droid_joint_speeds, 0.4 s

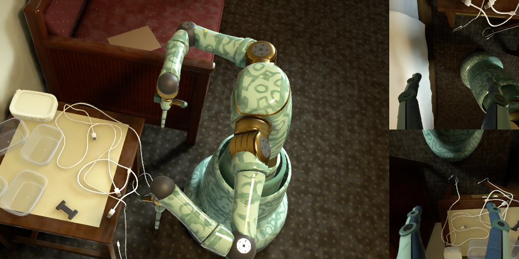R joints 92 26 -80 118 82 -99 1, 357 -12 205, 0 0 -100, 0 100 0, 83, tips 0 -50 96, 0 49 97. L joints -26 78 47 129 86 -99 121, 302 335 219, 0 0 -100, 0 -100 0, 83, tips 0 50 96, 0 -49 97. Torso joints 131. Camera 254 769 1447, 0 -51 -86, -98 -17 10

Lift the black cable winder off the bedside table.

[-0.19, -0.05, 0.26, 0.09, -0.15, -0.26, 0.04, 0.00, 0.000, 0.000, 0.000, 0.000, 0.000, 0.000, 0.70, -0.30, -0.40, 0.08, -0.14, -0.35, -0.04, 0.00, 0.000, 0.000, 0.000, 0.000, 0.000, 0.000, -0.089]
